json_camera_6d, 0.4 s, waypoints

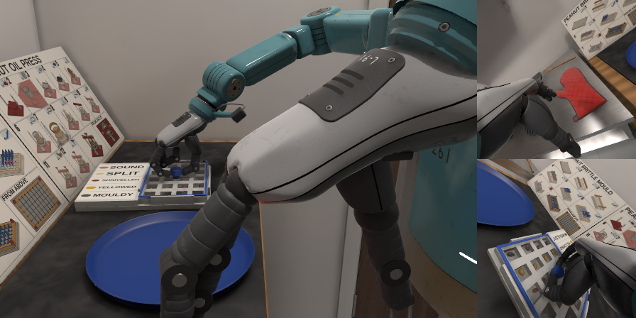R -131 37 898, -5 94 33, -92 8 -39, 12, tips 17 28 107, 18 65 109, 6 45 63. L 32 78 231, 0 94 35, 98 -7 20, 96, tips 15 12 123, 21 -106 124, 4 -106 125. Base. Camera 391, 0 -94 -35
{"right": {"position": [-0.131, 0.037, 0.898], "rotation": [0.392, 0.322, -0.862, -0.918, 0.082, -0.387], "gripper": 0.012, "thumb": [0.017, 0.028, 0.107], "index": [0.018, 0.065, 0.109], "middle": [0.006, 0.045, 0.063]}, "left": {"position": [0.032, 0.078, 0.231], "rotation": [-0.211, -0.345, 0.915, 0.978, -0.072, 0.198], "gripper": 0.096, "thumb": [0.015, 0.012, 0.123], "index": [0.021, -0.106, 0.124], "middle": [0.004, -0.106, 0.125]}, "base": [0.000, 0.000, 0.000]}

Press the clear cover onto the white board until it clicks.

{"right": {"position": [-0.130, 0.038, 0.898], "rotation": [0.391, 0.322, -0.862, -0.919, 0.086, -0.385], "gripper": 0.024, "thumb": [0.016, 0.020, 0.107], "index": [0.017, 0.073, 0.108], "middle": [0.006, 0.044, 0.069]}, "left": {"position": [0.032, 0.078, 0.231], "rotation": [-0.211, -0.345, 0.915, 0.978, -0.072, 0.198], "gripper": 0.096, "thumb": [0.015, 0.012, 0.123], "index": [0.021, -0.106, 0.124], "middle": [0.004, -0.106, 0.125]}, "base": [0.000, 0.000, 0.000]}
